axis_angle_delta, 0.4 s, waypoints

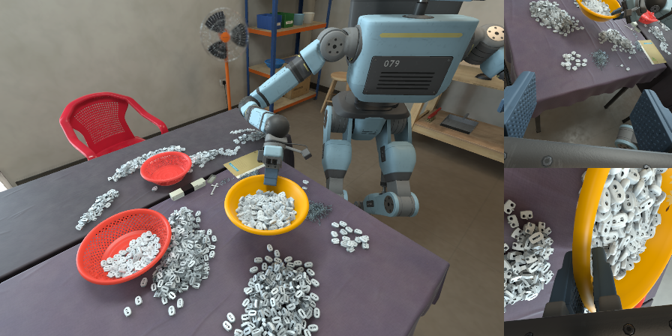R 580 -509 148, 69 -8 -71, 71 -9 70, 12. L 558 95 374, 24 -90 -35, -95 -30 10, 94. Camera 1162 -513 650, -79 -7 -61, -8 100 -1

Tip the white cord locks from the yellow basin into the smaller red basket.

right position: -6.1 -7.6 0.3; rotation: 0.09 -0.03 -1.00 16.2; gripper: 0.0
left position: 0.0 0.0 0.0
